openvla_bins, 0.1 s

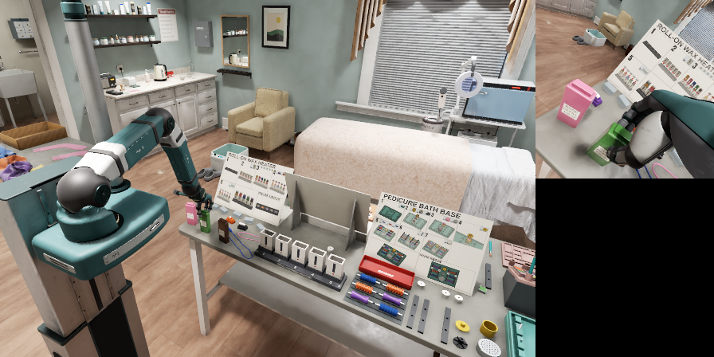R -306 161 1505, -12 85 51, 42 -42 80, 34, tips 15 22 124, 21 70 126, 4 71 126. Base. Camera 958, 1 -89 -46

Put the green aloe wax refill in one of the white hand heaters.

128 128 128 128 128 128 36 128 129 128 128 128 128 128 129 128 128 128 128
